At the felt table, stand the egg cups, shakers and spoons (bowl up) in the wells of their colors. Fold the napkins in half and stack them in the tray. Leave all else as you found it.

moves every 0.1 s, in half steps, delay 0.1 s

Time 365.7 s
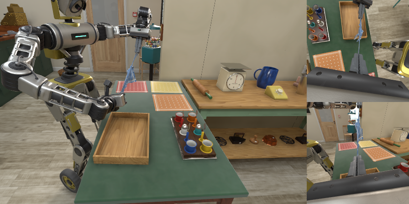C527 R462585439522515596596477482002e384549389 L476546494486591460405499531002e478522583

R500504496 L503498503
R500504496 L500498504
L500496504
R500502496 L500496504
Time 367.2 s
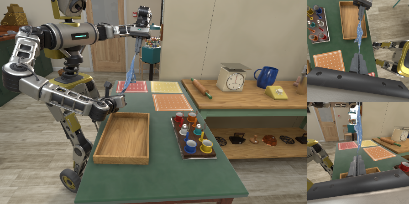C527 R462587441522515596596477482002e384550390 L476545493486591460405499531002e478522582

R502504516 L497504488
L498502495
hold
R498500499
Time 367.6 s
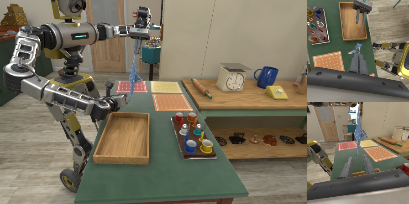C527 R462588443522515596596477482030e384551390 L475546490486591460405499531002e479522580

R489494484
R480490470
R475486461
R477486464
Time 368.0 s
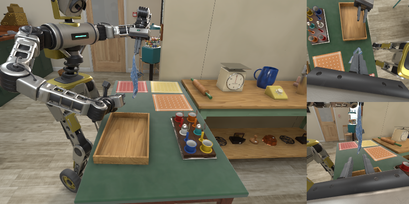C527 R460587439522515596596477482030e382550389 L475546490486591460405499531002e479522580

R486490477
hold
R500500500
hold
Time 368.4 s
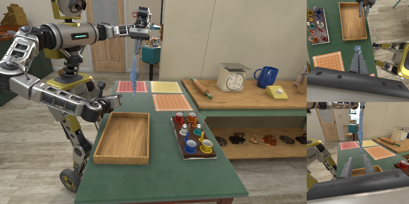C527 R457585435522515596596477482030e379548388 L475546491486591460405499531002e479522580

hold
hold
R500500500 L500500500501504498500
R500500500501500503500 L498498499503510497500
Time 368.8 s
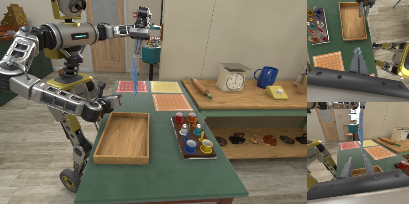C527 R457585435522515596596477482030e379548388 L475546491486591460405499531002e479522580

R498498499e501492498 L497496497504516495500
L497498497505522493500
R501496498500502500500 L496498498508524492500
R500498500501502503500 L496496498508524492500
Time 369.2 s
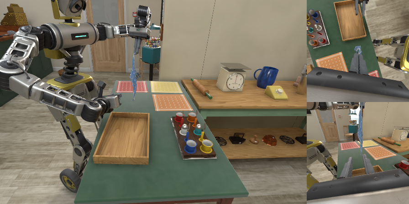C527 R457585435522515597596478482030e379547387 L475545490485593465410502543002e480521577

R498496499501502503500 L497496497508522492500
L497498497508522492500
L497498497508524492500
R500498500501502503500 L497496497506524492500e502484481
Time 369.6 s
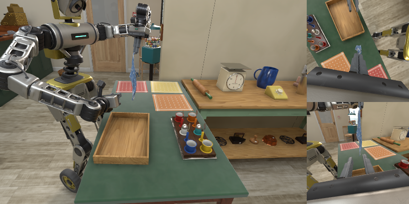C527 R457584435523514596596479480030e378547387 L474545489485595473419504558002e481519572

R498496499 L497496497506524492500
R498496499 L496496498508524491500
R499498497501502503500 L496496498508522491500
R501498498 L497498497506522492500
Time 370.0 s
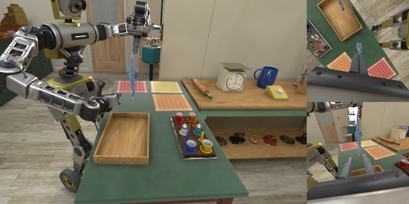C527 R456584435524514596596481479030e378547387 L474544489487597481431505572002e482517567

R498496499 L497498497506524492500
R499496502500500500497 L499496497508524492500
R498498499501502503500 L499496497508524492500
R498498499 L497496497508524492500e497478486
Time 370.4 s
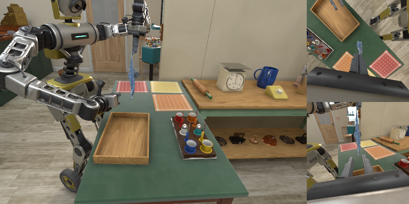C527 R456583435524514596596482478027e377546386 L473543488490599488444505583002e482515563

R498498499 L497496497506522492500e495470487
R500498500 L497496497506522492500
R500496500501502503500 L499496497508524492500e495476487
R498496499 L500496496508524492500e492468488
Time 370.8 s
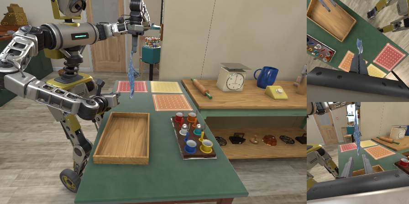C527 R456583435525514596596483477027e376546386 L473542488495600494460503591002e482511560

R498498499499502502500 L498496495505524493500
R498498499499502502500 L497496497504524495500
R500496500501502503500 L498498495504526495500e495484491
R500496500 L498498495502526496500e492474494
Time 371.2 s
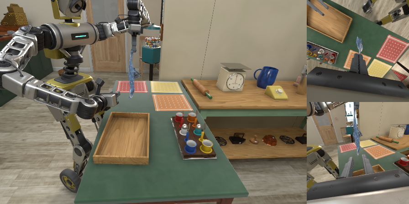C527 R456582434526514595596485476027e375546386 L472542487499600499477501597002e481506557

R498496499 L496496494501526498500
R498496499501502503500 L496496494500526500500
L497498492500526500500
R499498497501502503500 L497498492500524500500
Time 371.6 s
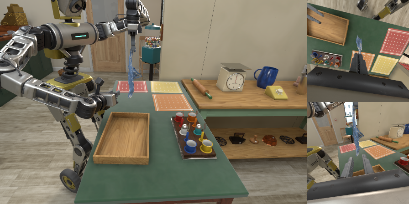C527 R456581434527514595596487475027e375545386 L472541485500600500496500600002e480503555

R499496497 L496498494500524500500
R498496499501502503497 L498498495500526500500
R500496500501502503497 L498498495500526500500
R500496500 L496498494500526500500e498496495
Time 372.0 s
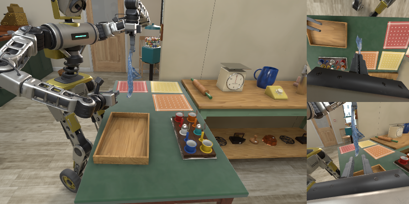C527 R455580434528514595596489473024e374545385 L471541484500600500515500599002e480504553

R500496500501502503500 L495498491500526500500e494486498
R498496499 L497496492500526500500e494480499
R498498499501502503500 L496496494500526500500
R498498499 L496496494498526499500
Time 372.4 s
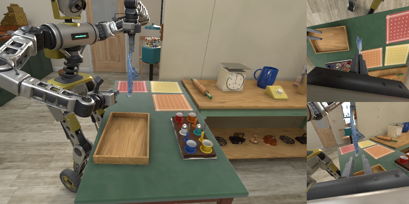C527 R455579434529514595596490472024e373544385 L470540482500600500534500594002e479502552

R498498499501502503500 L498500495500526500500
R498496499 L499498493500526500500
R498496499501502503500 L497498492500526500500
R500496500 L496498494500526500500
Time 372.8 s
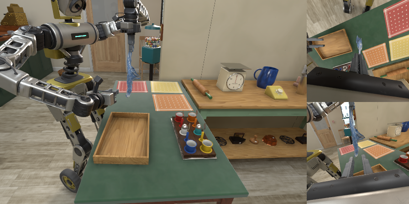C527 R455579434530513594595492471024e372544385 L470539481500600500551500586002e479502551

R500496500501502503500 L497498497500524500500e499498497
R498496499 L499500497500524500500
R498496499501502503500 L499500497500526500500
L500500496500526500500
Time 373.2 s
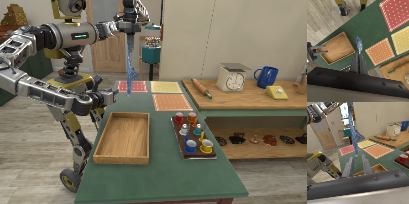C527 R454578434531513594595494470024e371543384 L469539480500600500567500575002e479502550

R498496499501502503500 L500500496500526500500e496492498
R498496499501502503497 L497500497500526500500e493482501
R498496499 L497498497500526500500
R498496499499502502500 L499500497500526500500
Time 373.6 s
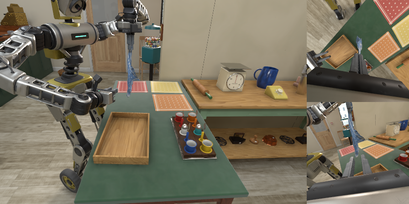C527 R454577434532513594595496468021e370543384 L469539479500600500580500560002e478501549

R499496497501502503500 L501502498500526500500
R498496499501502503500 L499500497500526500500
R500496500501502503500 L497498497500526500500e499498497
R500496500 L499500497500524500500
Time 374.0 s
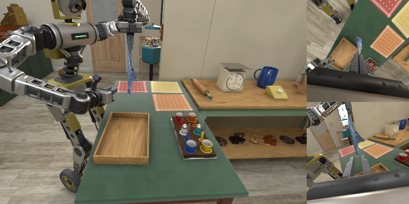C527 R454576433533513593594498467021e369542384 L469539479500600500590500544002e479502548

R498498499501500503500 L499500497498524499500
R498498499501502503500 L499500497500526500500
R498496499501502503500 L499500497500524500500
L499500497500518500500
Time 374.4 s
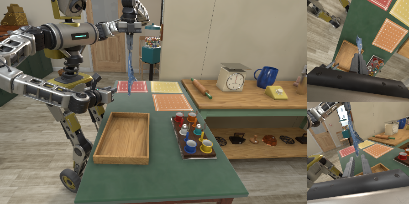C527 R454576433534513593594500466021e368542384 L468539478500600500596500526002e479502548

R500498500 L501500498500514500500
R500498500 L500500500500510500500
L498500499500506500500
R500500500499502502500
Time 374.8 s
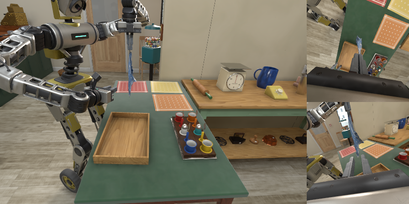C527 R454575433534513593594500466021e368542384 L468539478500600500599500517002e479503547

hold
R500500500500500500500
hold
hold
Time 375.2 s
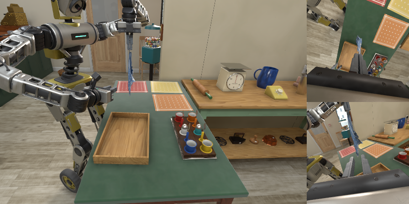C527 R454575433534514593594500465021e367541383 L468539478500600500599500517002e479503547

hold
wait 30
R503502508500502496500
R510502517500504491500
R517502527499504487500
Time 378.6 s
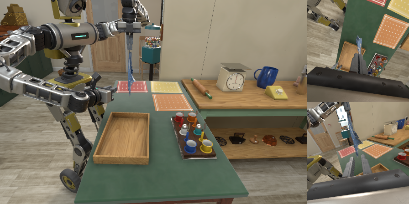C527 R454576434536513593593498464021e367542384 L468539478500600500599500517002e479503547

R521502533499506482500
R523502536500508480500
R525502539498508480503e511512505
R525504539498508480500
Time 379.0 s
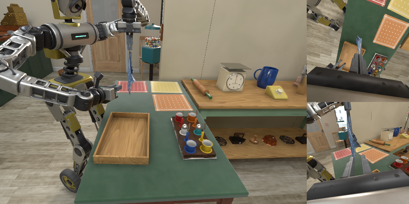C527 R459576442541509591591486460021e369545384 L468539478500600500599500517002e479503547

R523502536497508481500
R523504538497508481500
R523502538497508481500
R523502538498506484500
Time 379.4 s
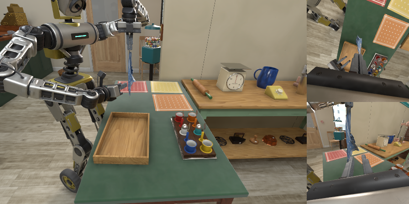C527 R464577450547504588585472456024e371549386 L468539478500600500599500517002e479503547

R523500538499506487500
R523500538500504491500
R523500538500502496500
R523502538
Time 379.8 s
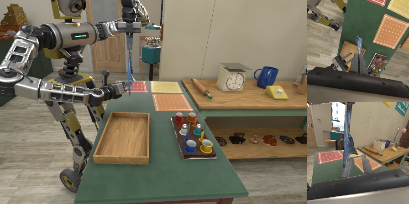C527 R469577458550500586581465453024e375554389 L468539478500600500599500517002e479503547

R523502538e530508511
R520500535e528504510
R516500529e522504510
R513500521e514506508 L500500500
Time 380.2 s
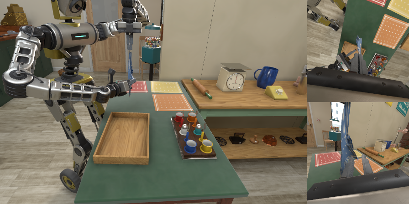C527 R473577466550500586581465453024e381556391 L468539478500600500599500517002e479503547

R509500515e513504506
R506500507e507500503
hold
R500500500501500498500
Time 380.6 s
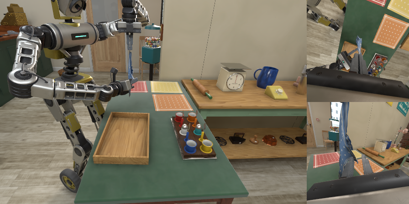C527 R475577469551500586581465453024e384557392 L468539478500600500599500517002e479503547

hold
hold
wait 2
R500500500500500500489
hold
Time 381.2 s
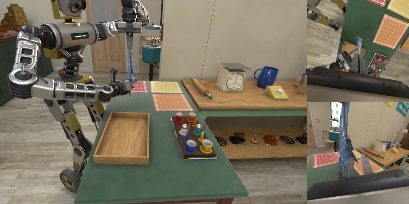C527 R475577469551500586580464453024e384557393 L468539478500600500599500517002e479503547

R499500502
hold
hold
R500500500500500500487
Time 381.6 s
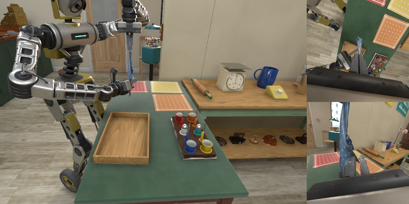C527 R475577469551500586580464453013e384557393 L468539478500600500599500517002e479503547

hold
hold
hold
L500500500500500500520
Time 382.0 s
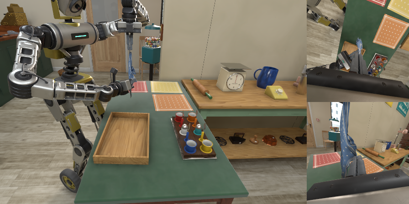C527 R475577469551500586580464453002e384557393 L468539478500600500599500517002e479503547

hold
hold
hold
hold
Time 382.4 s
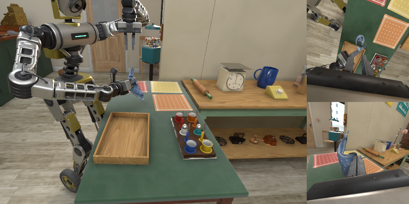C527 R475577469551500586580464453002e384557393 L468539478500600500599500517022e479503547

L500492504
L500480511
L499472513
L499472513
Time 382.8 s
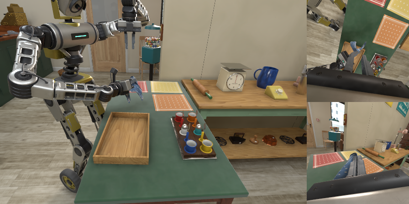C527 R475577469551500586580464453002e384557393 L468537479500600500599500517022e479502548

L500482511
L500492504
hold
hold
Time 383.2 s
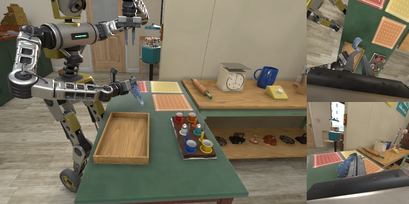C527 R475577469551500586580464453002e384557393 L468533481500600500599500517022e478501549

hold
hold
R500498500497500501500 L500502504499492502500
R499498497496500505500 L501504507500484504500e500496511
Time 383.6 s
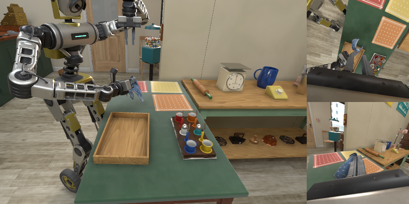C527 R475577469551500586580464453002e384557393 L468533481500600500599500517022e478501549

R499498497493500506500 L502506512500476504500
R497496497491500505500 L503506514500468504500
R497496497491500507500 L504506517501464507500
R496496498491500507500 L506506516501464507500
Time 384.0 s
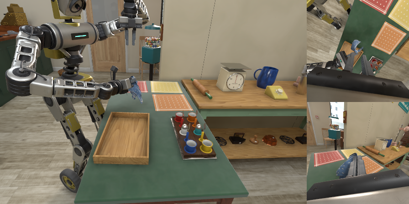C527 R475576468551505586582465454002e384554391 L468534483497600499594503533022e479501552

R498496499491500507500 L506508516499464506500
R497496497491500507500 L504508517499464506500
R497496497490500509500 L504506517501464507500e499498523
R497494497491498507500 L504506515501464507500
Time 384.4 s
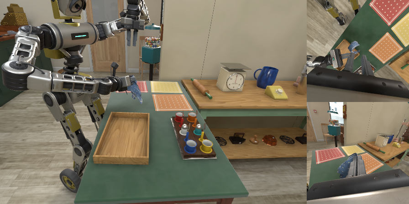C527 R474575468550514585583466456002e385548389 L469536487492600498581507558022e479502557

R497494497491498507500 L504506515501464507500
R497496497491500507500 L504506515499464506500
R497496497492500508500 L504506515499464506500
R496496498492500508500 L504506517501464507500
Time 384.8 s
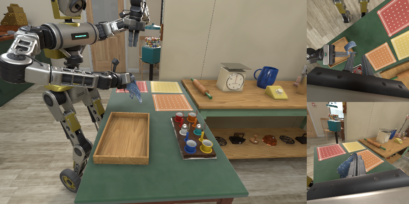C527 R474574467549523584585467459002e386541388 L470537490488599496562511577022e479503562

R497496497491500507500 L504508515501464507500
R497494497491500507500 L504508515501464507500e495500526
R497494497490498509500 L504506515501464507500
R496496498490498509500 L504504515499464506500
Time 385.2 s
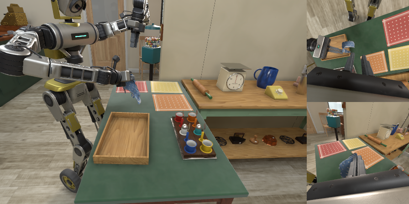C527 R473573466548530582587470461002e387534387 L471539493484598493539513591022e479504567

R497496497491500507500 L504506515499464506500
R497496497491500507500 L504508515501466507500
R497496497491500507500 L504510511501466507500
R497496497491500507500 L505510509499464508500
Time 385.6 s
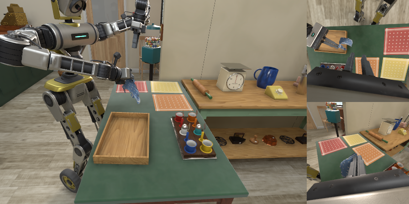C527 R472572466546539580589472463002e388526388 L472540496482598488512514598022e478505573

R497494497491500507500 L503512508498464510500e494504528
R497494497491500507500 L503512508498466510500
R495496496491500507500 L502512505498466510500
R495496496491500507500 L505514504498464510500
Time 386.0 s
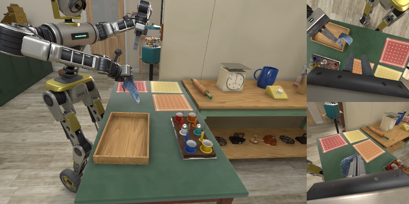C527 R472571465544547577590474465002e390519389 L473542498479596482485515598022e477506578

R497494497491498507500 L505514504497464512500
R496494498490498509500 L504514506497466512500
R497496497490500509500 L502512505498466510500
R495496496491500507500e505464513 L503512503498466510500
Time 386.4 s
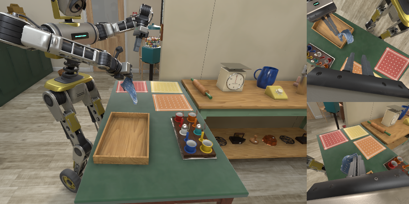C527 R471570464541554574591476467002e391512391 L474545499477594474459515590022e476509583

R495496496492500508500 L505512504498464510500e489504526
R497494497492500508500 L507514505498464510500
R497494497491500507500 L505512504496466509500
R495496496491500507500 L505514504495466511500
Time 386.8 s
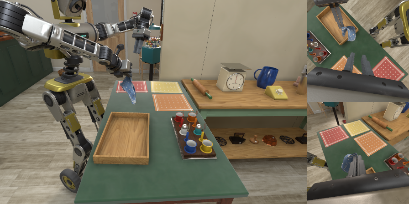C527 R470569463538561570592479468002e392505394 L475548500478592467436512576022e474511588

R495496496491500507500 L505514504497466512500
R497496497491500507500 L506514507498464510500
R497494497491500507500 L504512506498464510500
R495494496490500509500 L505512504498466510500
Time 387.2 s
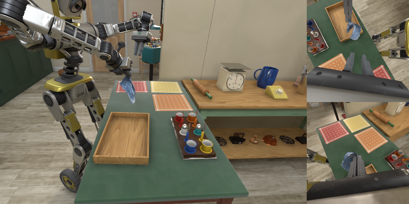C527 R469568462535567565593481469002e393499397 L476551501481589459417508556022e472514594

R496494494490498509500 L506514502495466511500
R496494494490498509500 L506516502493468512500
R494492493487500510500 L504518500484476513500
R494490493484500511500e506470522 L502518494473486512500e476524535
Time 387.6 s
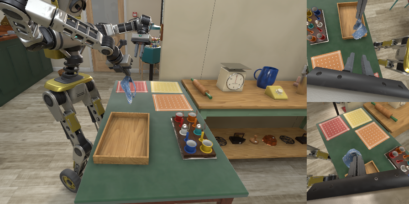C527 R468567461530574560595485471002e394493401 L477554502485586452406502533022e469516598

R494490493484500513500e505478519 L499520493467494512500
R494492493486500511500e504484515 L498518490465498511500
R492492492486500511500e505488513 L498518490465500511500
R492490492484500511500e505488513 L498516488463502510500
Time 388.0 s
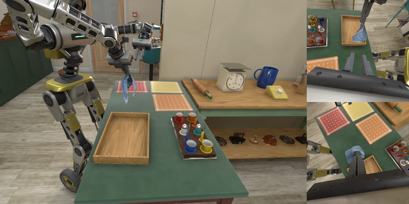C527 R467565460525582552595489472002e395488405 L477558501482574435404500526022e464522606

R492490492484500511500e506492511 L500518491464500508500
R494490493484500513500e509494510 L500516491466500509500
R494490493485500513500e509496510 L499516493465500511500
R494492493486500511500e509496510 L501516494465500511500
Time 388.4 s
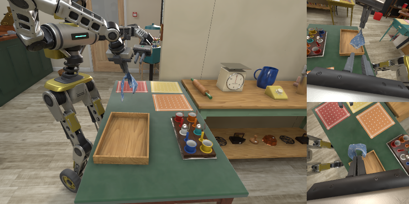C527 R465563458517590541596494473002e396486407 L476562498477550417404500527022e460528610

R494492493487500510500e508498508 L501514494468500508500
R493492495488500508500e508498508 L501510494473500506500
R495496496492500508500e507500505 L500508496481500505500e497528501
R497496497496500505500 L499506497486500503500e496530500
